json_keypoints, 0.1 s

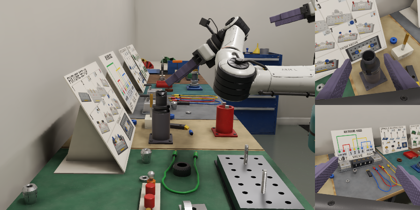R 320 -356 423, 96 0 -29, -3 -100 -8, 128. L 564 172 219, 76 9 -64, 11 -99 0, 72. Base. Camera 129 1167 380, 43 -87 -22, -89 -45 1
{"right": {"points": [205.1, -355.2, 457.4, 322.1, -282.1, 428.8, 317.7, -429.5, 416.3]}, "left": {"points": [472.6, 161.5, 295.9, 569.1, 126.4, 218.6, 558.6, 217.9, 218.8]}, "base": [0.0, 0.0, 0.000]}

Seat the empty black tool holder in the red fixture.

{"right": {"points": [205.2, -355.2, 457.3, 322.2, -282.0, 428.7, 317.8, -429.4, 416.2]}, "left": {"points": [479.6, 161.0, 274.4, 576.0, 126.0, 197.0, 565.5, 217.4, 197.3]}}
